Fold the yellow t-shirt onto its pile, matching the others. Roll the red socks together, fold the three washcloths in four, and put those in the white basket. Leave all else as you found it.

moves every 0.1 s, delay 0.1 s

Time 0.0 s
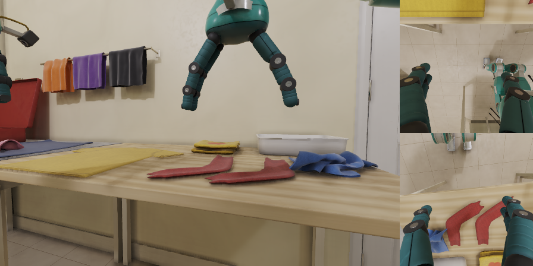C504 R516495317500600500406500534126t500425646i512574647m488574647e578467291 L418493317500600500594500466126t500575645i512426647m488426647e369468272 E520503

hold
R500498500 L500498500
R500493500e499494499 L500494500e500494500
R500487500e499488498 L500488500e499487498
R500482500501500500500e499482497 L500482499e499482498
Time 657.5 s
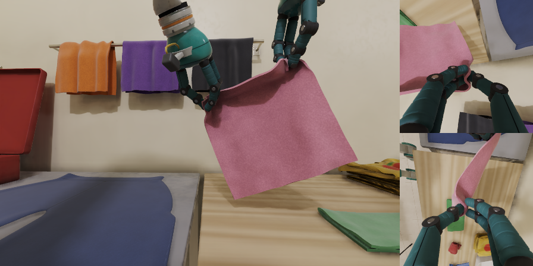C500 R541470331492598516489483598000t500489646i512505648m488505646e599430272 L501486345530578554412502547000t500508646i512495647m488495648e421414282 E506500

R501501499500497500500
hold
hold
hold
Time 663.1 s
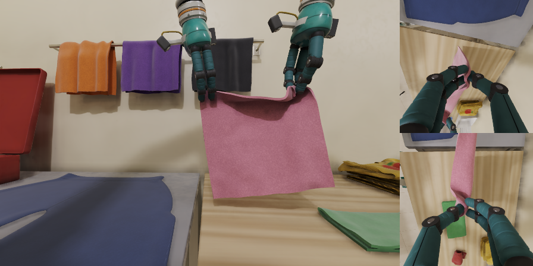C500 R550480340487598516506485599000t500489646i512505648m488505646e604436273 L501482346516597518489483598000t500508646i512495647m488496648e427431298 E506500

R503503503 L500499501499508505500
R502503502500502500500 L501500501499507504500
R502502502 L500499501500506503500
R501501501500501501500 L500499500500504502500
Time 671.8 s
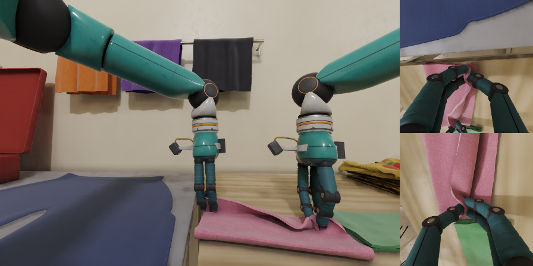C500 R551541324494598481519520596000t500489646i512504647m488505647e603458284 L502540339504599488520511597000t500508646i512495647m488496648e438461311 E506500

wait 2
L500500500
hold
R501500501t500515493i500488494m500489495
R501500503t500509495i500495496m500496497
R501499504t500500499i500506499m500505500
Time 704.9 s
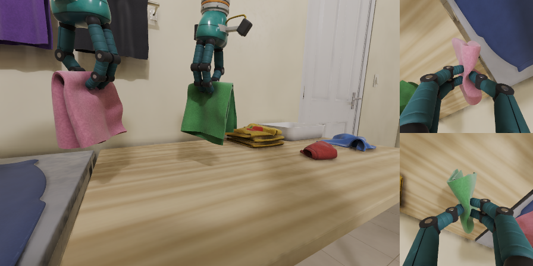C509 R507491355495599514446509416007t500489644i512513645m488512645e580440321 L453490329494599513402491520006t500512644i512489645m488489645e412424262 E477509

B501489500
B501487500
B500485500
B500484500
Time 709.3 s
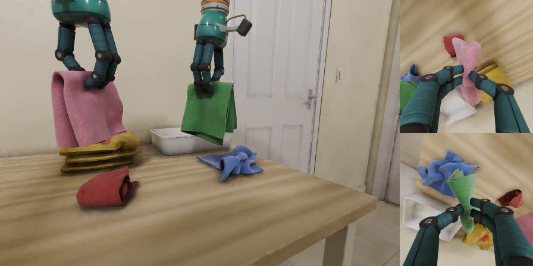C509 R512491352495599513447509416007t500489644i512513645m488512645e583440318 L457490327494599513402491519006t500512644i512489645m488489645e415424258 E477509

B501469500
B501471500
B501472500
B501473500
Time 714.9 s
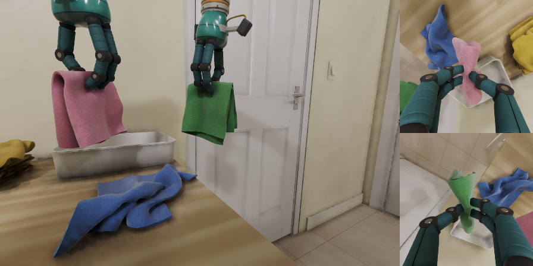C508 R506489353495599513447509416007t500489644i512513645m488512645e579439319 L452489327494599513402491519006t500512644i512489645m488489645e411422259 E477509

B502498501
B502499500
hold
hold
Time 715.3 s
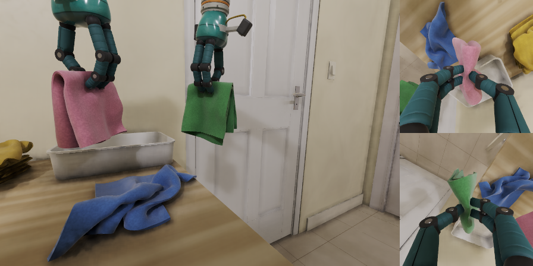C508 R506492353495599513448509415007t500489644i512513645m488512645e579442320 L451492326494599513402491519006t500512644i512489645m488489645e412426258 E477509

hold
hold
hold
hold
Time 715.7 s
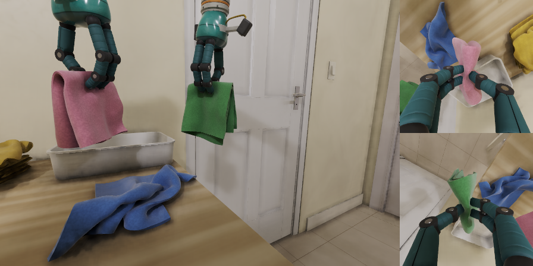C508 R506492353495599513448509415007t500489644i512513645m488512645e579442320 L451492326494599513402491518006t500512644i512489645m488489645e412426258 E477509

hold
hold
hold
hold
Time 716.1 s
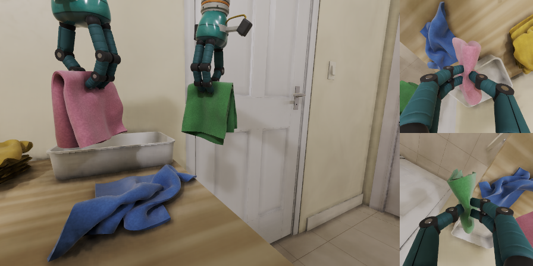C508 R506492352495599513448509415007t500489644i512513645m488512645e579442320 L451492326494599513402491518006t500512644i512489645m488489645e412426258 E477509

hold
hold
hold
hold
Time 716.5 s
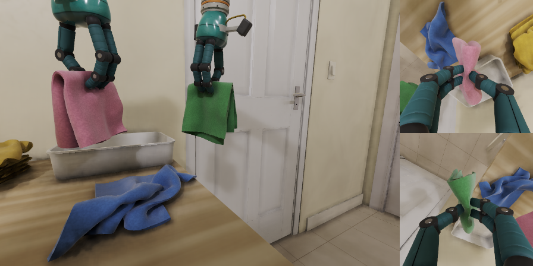C508 R506492352495599513448509415007t500489644i512513645m488512645e579442320 L451492326494599513402491518006t500512644i512489645m488489645e412426258 E477509

hold
hold
hold
hold
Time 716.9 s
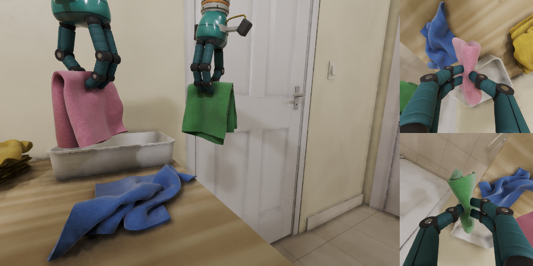C508 R506492352495599513448509415007t500489644i512513645m488512645e579442320 L451492326494599513402491518006t500512644i512489645m488489645e412426258 E477509

hold
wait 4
E506500
E526497
E555493
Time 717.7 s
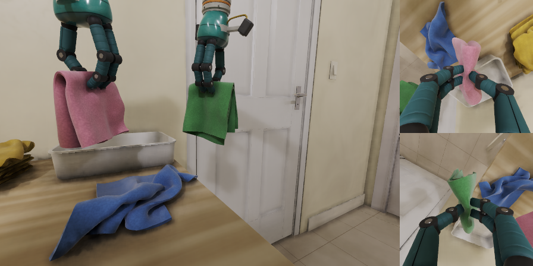C508 R506492352495599513447509415007t500489644i512513645m488512645e579442319 L452492327494599513402491519006t500512644i512489645m488489645e412426258 E478508

E577490
E581490
E562493
hold
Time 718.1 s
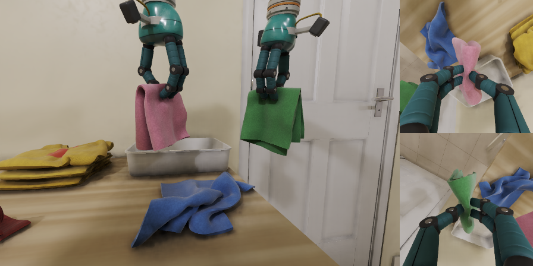C507 R540489347499599514426509433007t500489644i512513645m488512645e601438295 L481488337498599514411491545006t500512644i512489645m488489645e423422282 E495506

hold
hold
hold
hold
hold
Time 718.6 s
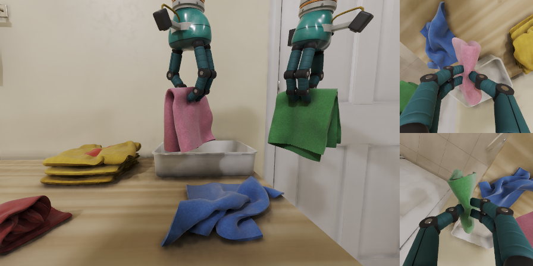C506 R554490341500599514418509444007t500489644i512513645m488512645e608440281 L494490339500599515418491557006t500512644i512489645m488489645e430424293 E500506

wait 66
R499500501500499500500 L500500501500501500500
R498500502501498499500 L499500501
R496500504502497499500 L498500502501502501500
R494500505502496499500 L497499503502504501500
R492500506503495498500 L496499504502505501500t500487494
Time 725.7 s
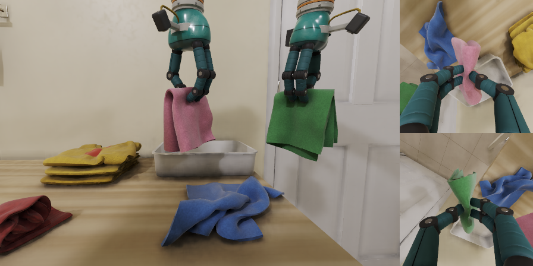C506 R553490343501599516420511441007t500489644i512513645m488512645e607440282 L493490340499599516420490559006t500512644i512489645m488489645e430424293 E500506

R490500508504493498500 L496500504502506502500
R489499511504492498500 L495500505502507502500
R488500512505492497500 L494499507503508502500
R487500513506491497500 L493499507503508502500
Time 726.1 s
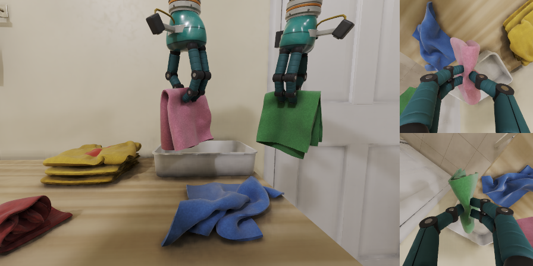C506 R548490347503597523428518433007t500489644i512513645m488512645e603440285 L491490343499598519427486567006t500512644i512489645m488490645e428425293 E500506

R487500513505490497500 L494500506503508503500
R487500513505490497500 L494500507503508503500
R487500513506491497500 L494499507503508502500
R488500514506491497500 L494499507503508502500
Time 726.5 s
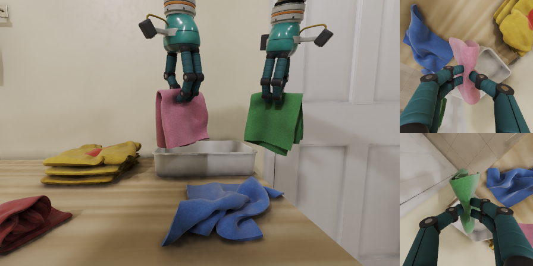C506 R543491353503595530438525426007t500489644i512513645m488512645e600440288 L489489346498597523435481574006t500512644i512489645m488490645e427425293 E500506

R488500514505491497500 L493499507503508503500
R488500515505491497500 L493499507503508503500e496498498
R488500515506490497500 L494499507503508502500e496498498
R489501514505490497500 L494499507503509502500
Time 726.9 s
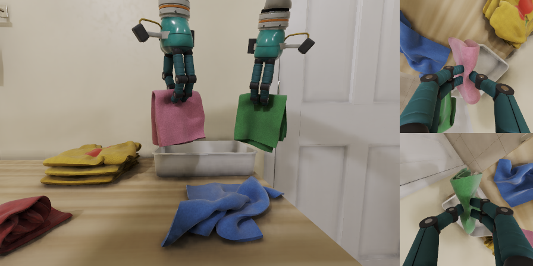C506 R537490360503592539452535420007t500489644i512513645m488512645e594441292 L486489349498596528447475581006t500512644i512489645m488490645e424425293 E500506

R488501514505491497500 L493500506503509503500
R488500515506491497500e490499505 L494500507503508502500
R488500516505491497500 L494500507503508502500
R489500516505491497500 L494499506503508502500
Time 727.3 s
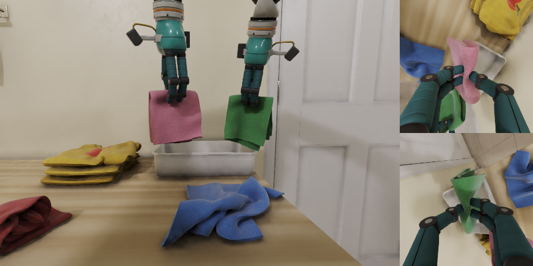C506 R532491366501589545464542417007t500489644i512513645m488512645e591441293 L483489352498595532457470585006t500512644i512489645m488490645e422426293 E500506

R489502516505491497500 L494499507503508503500
R489503516505492498500 L493499507503508503500
R489504516505492498500 L493499507503508502500
R489503517505492497500 L494499507503508502500
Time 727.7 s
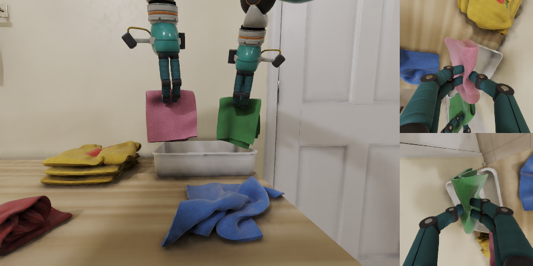C506 R527492375498586552478550416007t500489644i512513645m488512645e586444297 L480489356499593537470465589006t500512644i512489645m488490645e418427292 E500506

R489504518505491497500 L494500507503508502500
R490505518505491497500 L493500507503508502500
R490505517505492497500 L494500506503508503500
R491504516505493498500 L495499506503508502500e496499498
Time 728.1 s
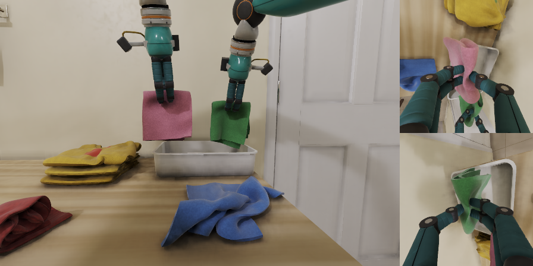C506 R522494383495582557491557418007t500489644i512513645m488512645e581447300 L477489359501591541483460590006t500512644i512489645m488490645e416428292 E500506

R492505514504494498500 L495499505502507502500
R494504511503495498500 L496499504502505502500
R495502509502496499500 L497500503502504501500
R497501506502497499500 L498500502
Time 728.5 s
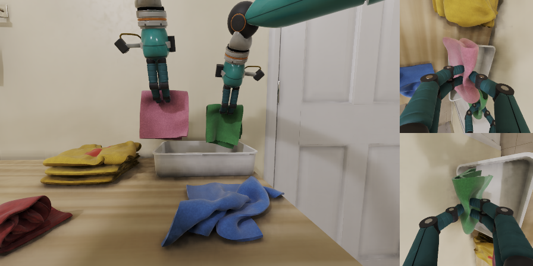C506 R519495387493580560498560420007t500489644i512513645m488512645e579448301 L476488361502590543490457590006t500512644i512489645m488490645e414428291 E500506

R497501504 L498499502500501500500
R498501502501499500500 L499499501500501500500
hold
hold
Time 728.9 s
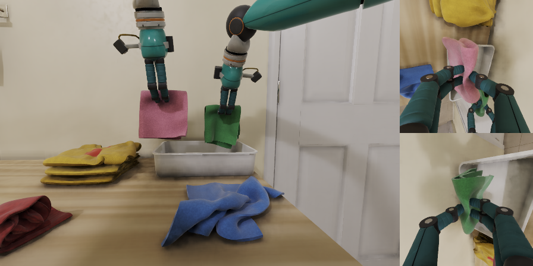C506 R518496389492579561501561421007t500489644i512513645m488512645e577449302 L475488361503590543492457590006t500512644i512489645m488490645e414428291 E500506

L500500500
hold
hold
hold
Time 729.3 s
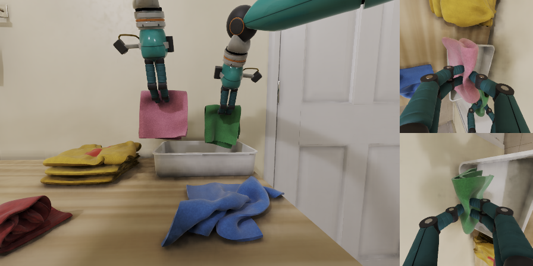C506 R518496389492579561500561421007t500489644i512513645m488512645e578449302 L475488361503590543492457590006t500512644i512489645m488490645e413428291 E500506

hold
hold
R501501501
R501501503
R500502505
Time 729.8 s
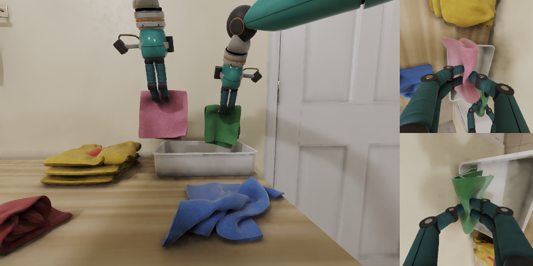C506 R519496389492579561500561421007t500489644i512513645m488512645e578450302 L475488361503590543492457590006t500512644i512489645m488490645e413428291 E500506

R500503505e495500502
R501504506500499499500e494499502
R501504508501499499500
R500505508501500499500
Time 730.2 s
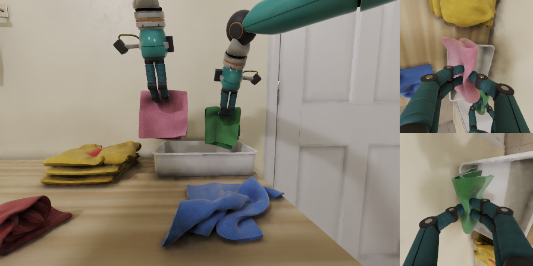C506 R519497392492579561501561421007t500489644i512513645m488512645e576450302 L475488361503590543492457590006t500512644i512489645m488490645e413428291 E500506

R500506509
R500507509501500499500m500490497
R501507508
R501507508i500489496
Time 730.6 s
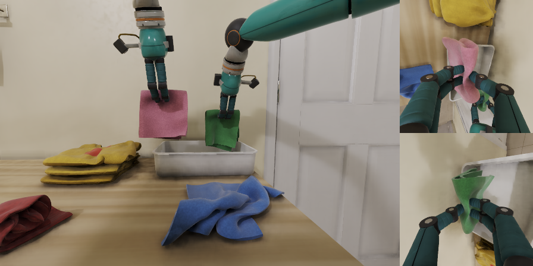C506 R519500395493578562502562422007t500488644i512513645m488512645e573452303 L475488361503590544492457590006t500512644i512489645m488490645e413428291 E500506

R500507508
R500508507501500499500
R500509507
R500509507i500489496
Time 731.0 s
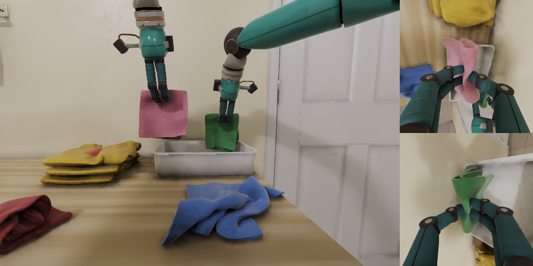C506 R519503399493578562502563422007t500488644i512513645m488511645e570455305 L475488361503590544492457590006t500512644i512489645m488490645e413428291 E500506

R499509507501500500500
R499509506502500500500
R500510506m500490496
R500510505501500499500
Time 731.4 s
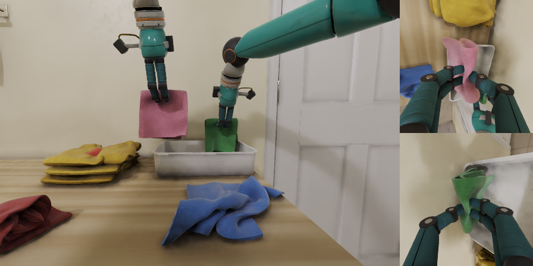C506 R519507402494577563502564423007t500488644i512512645m488511645e568457305 L475488361503590543492457590006t500512644i512489645m488490645e413428291 E500506

R499511502t500514494
R499511500
R500511498
R501510495i500488496
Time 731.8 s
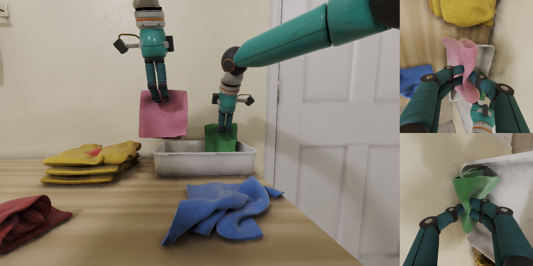C506 R519512403494577564503564423006t500488644i512513646m488511645e567461306 L475488361503590543492457590006t500512644i512489645m488490645e413428291 E500506

R501508493
R500505491499500500500
R501504490
R502503489
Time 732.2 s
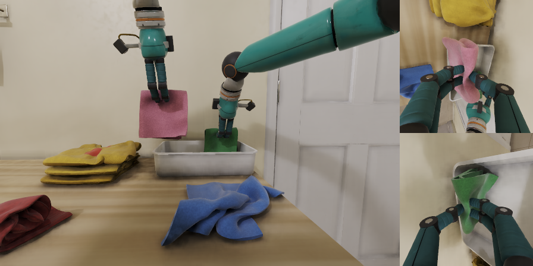C506 R519515400494577564503564423006t500488644i512512646m488511645e570461306 L475488361503590543492457590006t500512644i512489645m488490645e413428291 E500506

R501504489499499500500
R500504491498500500500
R500504492498500499500e503496498
R500504492e504496498
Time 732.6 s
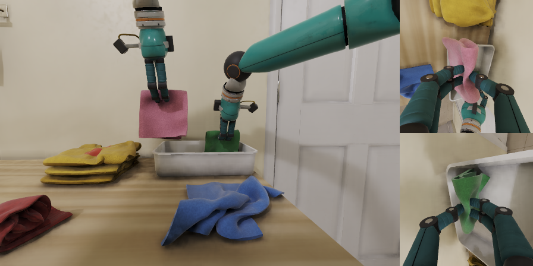C506 R519517396494578562503563422006t500488644i512512646m488511645e573460305 L475488361503590544492457590006t500512644i512489645m488490645e413428291 E500506

R501504493499500500500e504498499
R501505494498500500500
R500502496
R500501497
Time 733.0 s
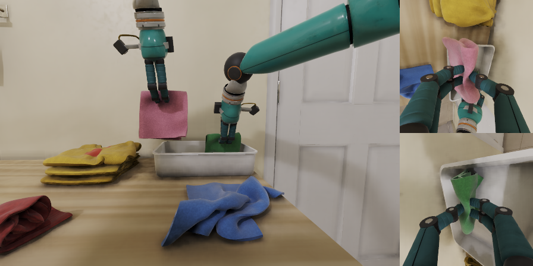C506 R520519392494579561503561421006t500488644i512512646m488511645e575460304 L475488361503590543492457590006t500512644i512489645m488490645e413428291 E500506

R500502498
hold
R500501499
hold
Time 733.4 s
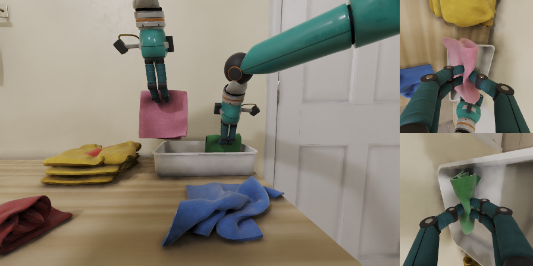C506 R520520391494579560503561421006t500488644i512512646m488511645e575460304 L475488361503590543492457590006t500512644i512489645m488490645e413428291 E500506

hold
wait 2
R500498501
R499496501
R499493502501500499500
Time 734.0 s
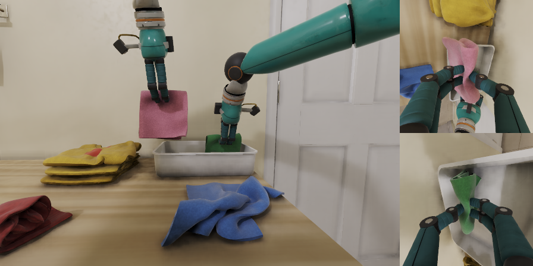C506 R520519392494579560503561421006t500488644i512512646m488511645e575460304 L475488361503590543492457590006t500512644i512489645m488490645e413428291 E500506

R499492503502500499500
R499491505502500499500
R499491506502500499500
R499491506502500499500
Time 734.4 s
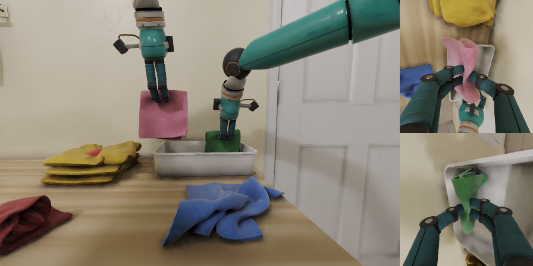C506 R519515394496578563504563422006t500488644i512512646m488511645e574458304 L475488361503590543492457590006t500512644i512489645m488490645e413428291 E500506

R499491506502500499500
R500491507503500499500
R499491508
R499492509502499500500
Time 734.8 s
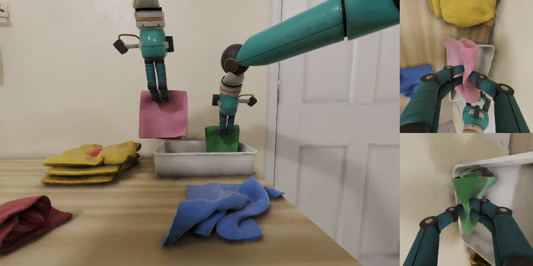C506 R519512397497576565505565424006t500488644i512512646m488511645e572457305 L475488361503590543492457590006t500512644i512489645m488490645e413428291 E500506

R499493510502499501500
R500496510502500500500
R500499509502500500500
R500501507502500500500
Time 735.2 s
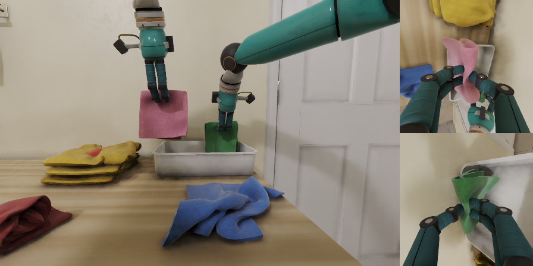C506 R519510401496574567505567426006t500488644i512512646m488511645e569458305 L475488361503590543492457590006t500512644i512489645m488490645e413428291 E500506

R500501505
hold
Rt500515493
R500500500
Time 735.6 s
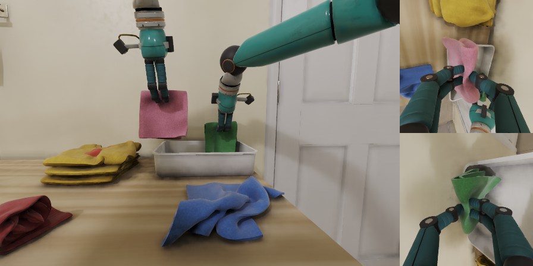C506 R519510402496573568505568427006t500488644i512512646m488511645e569459305 L475488361503590543492457590006t500512644i512489645m488490645e413428291 E500506

hold
Rm500489496
hold
hold
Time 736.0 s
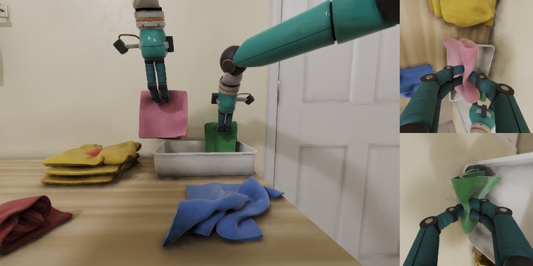C506 R519510402496573568505568427006t500488644i512512646m488511645e569459305 L475488361503590543492457590006t500512644i512489645m488490645e413428291 E500506

hold
hold
R500501498
R500502497
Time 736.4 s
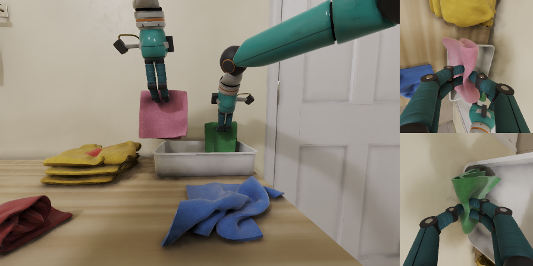C506 R519510402496573568504568427006t500488644i512512646m488511645e569459305 L475488361503590543492457590006t500512644i512489645m488490645e413428291 E500506

R501504494
R501506492
R501506490
R501506489
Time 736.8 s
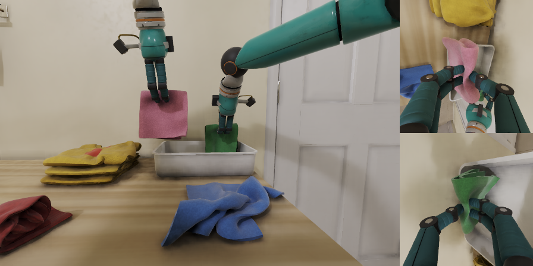C506 R519512399496573568505568427006t500488644i512512646m488511645e571459305 L475488361503590543492457590006t500512644i512489645m488490645e413428291 E500506

R501505489
R501505489e506496499
R501505490499500500500
R500505491498500500500
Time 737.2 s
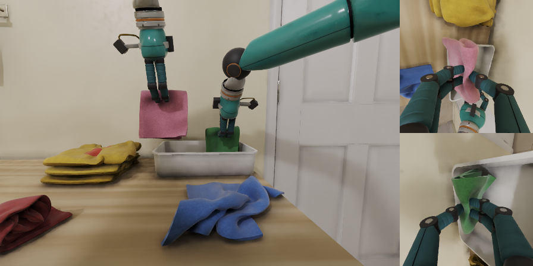C506 R519514395496574568504568427006t500488644i512512646m488511645e575458304 L475488361503590543492457590006t500512644i512489645m488490645e413428291 E500506

R500504492
R501505492498500500500
R501505493
R500505494498500499500
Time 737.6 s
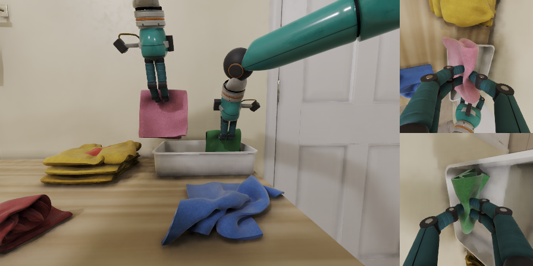C506 R520516391496575566504566425006t500488644i512512646m488511645e577457304 L475488361503590544492457590006t500512644i512489645m488490645e413428291 E500506

R500504496
R500502498
R500501499i500488495
hold
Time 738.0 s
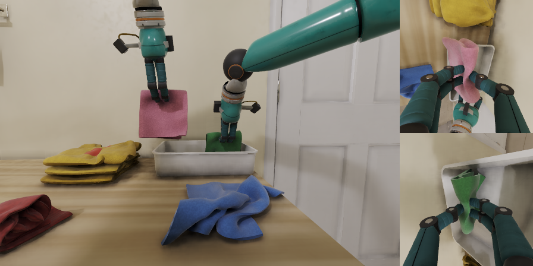C506 R520518389497576565504565424006t500488644i512512646m488511645e577458304 L475488361503590543492457590006t500512644i512489645m488490645e413428291 E500506

hold
R500499500499500500500
R500496500
R500493499498499500500
R500490499497499500500
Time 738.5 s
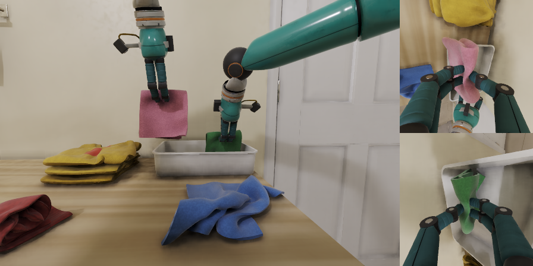C506 R519517389496577564505564423006t500488644i512512646m488511646e577457304 L475488361503590543492457590006t500512644i512489645m488490645e413428291 E500506

R500487499496500500500
R500485498495500500500
R500484496495500500500
R500482495494500500500
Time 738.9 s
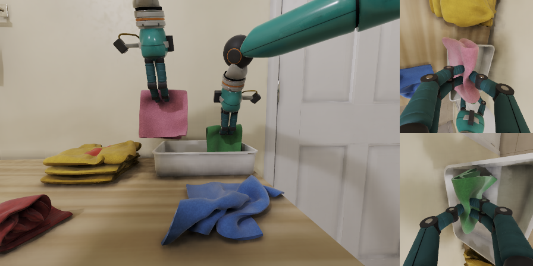C506 R520511388496581558505558419006t500488644i512512646m488511646e576455303 L475488361503590543492457590006t500512644i512489645m488490645e413428291 E500506

R500481495493500499500
R500481494493499499500
R500480493494499499500
R501480492494500499500e496488497
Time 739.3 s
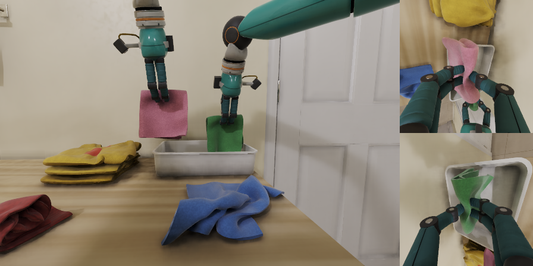C506 R520503386496586550506550414006t500489644i512512646m488511646e574451303 L475488361503590543492457590006t500512644i512489645m488490645e413428291 E500506

R501481490494500500500e497487497
R501481489494500500500
R501485488493500499500
R500487487493500499500
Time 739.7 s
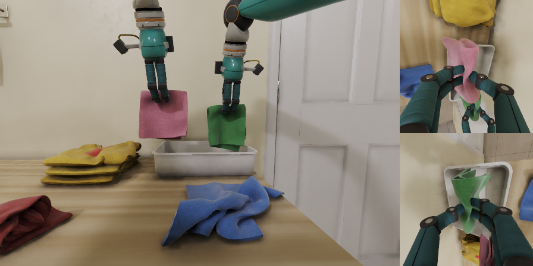C506 R520495381497591542505542410006t500489644i512513646m488512646e573446302 L475488361503590543492457590006t500512644i512489645m488490645e413428291 E500506

R501492485494500499500
R502494483494500500500
R502496481494500500500
R501497479495500499500
